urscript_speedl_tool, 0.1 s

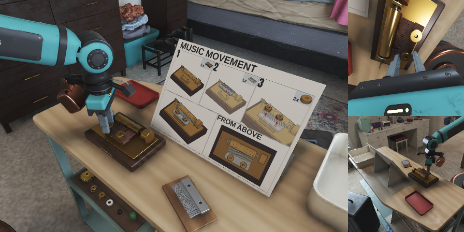R -191 464 541, 0 100 0, -6 0 -100, 33. Camera 1304, 1 62 78, 100 -1 0

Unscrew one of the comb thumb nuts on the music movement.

speedl(in_tool([0.000, 0.000, 0.000, -0.01, 0.00, 2.13]), a=5)
rq_move(167)
